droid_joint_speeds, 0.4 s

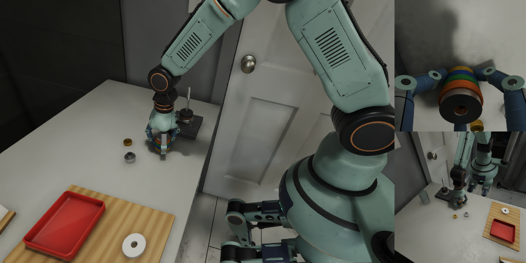R joints 3 31 104 1 34 -58, 465 -27 18, 0 0 -100, 59 81 0, 43, tips 0 -29 147, 26 15 146, -26 15 146. Torso joints 159. Base. Camera 282 487 521, 11 -78 -62, -96 -23 13

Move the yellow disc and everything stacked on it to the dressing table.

[0.00, 0.03, -0.01, 0.00, -0.02, 0.01, 0.79, 0.000, -0.026, 0.008, 0.030, 0.017, 0.012, -0.031, 0.021, 0.013, 0.000, 0.000, 0.000, 0.000]
